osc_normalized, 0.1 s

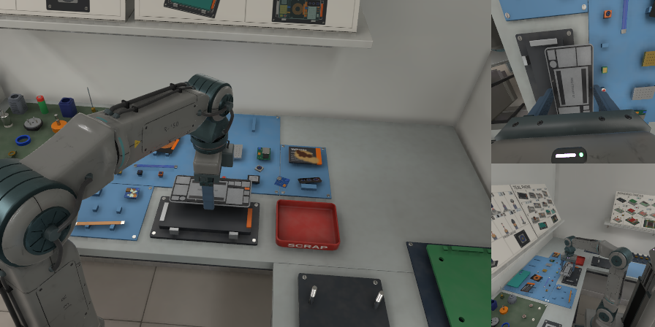R 348 -229 47, 1 0 -100, 99 -17 1, 77. Base. Camera -253 -221 666, 73 -9 -67, -10 -99 3

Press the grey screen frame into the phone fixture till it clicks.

[-0.068, 0.020, -0.018, 0.000, 0.000, 0.000, -0.22, 0.000, 0.000, 0.000]
